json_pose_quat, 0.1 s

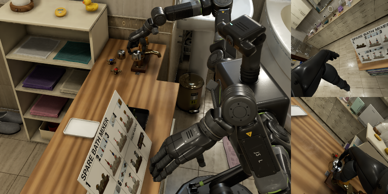R 371 -550 948, 1 0 -100, 99 -15 1, 28, tips 15 17 124, 15 76 125, 6 44 64, -10 41 57, -21 40 52. L 406 393 1215, 0 0 -100, -100 0 0, 96, tips 15 12 123, 21 -106 124, 4 -106 125, -13 -107 122, -28 -104 102. Base. Camera 579 870 1838, -14 -76 -64, -99 16 2
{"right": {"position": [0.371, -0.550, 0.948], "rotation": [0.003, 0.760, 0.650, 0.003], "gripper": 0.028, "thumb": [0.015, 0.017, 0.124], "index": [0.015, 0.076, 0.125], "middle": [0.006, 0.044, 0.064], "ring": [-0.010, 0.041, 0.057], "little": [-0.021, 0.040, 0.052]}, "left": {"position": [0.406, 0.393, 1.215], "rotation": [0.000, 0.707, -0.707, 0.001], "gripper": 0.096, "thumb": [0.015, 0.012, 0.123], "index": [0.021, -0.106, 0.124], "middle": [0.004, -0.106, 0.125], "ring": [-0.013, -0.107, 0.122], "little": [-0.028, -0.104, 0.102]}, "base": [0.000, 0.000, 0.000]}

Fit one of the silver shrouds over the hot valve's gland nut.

{"right": {"position": [0.358, -0.583, 0.991], "rotation": [0.001, 0.752, 0.659, 0.000], "gripper": 0.013, "thumb": [0.016, 0.033, 0.122], "index": [0.017, 0.059, 0.122], "middle": [0.006, 0.044, 0.063], "ring": [-0.010, 0.042, 0.056], "little": [-0.021, 0.041, 0.052]}, "left": {"rotation": [0.000, 0.707, -0.707, 0.000]}}
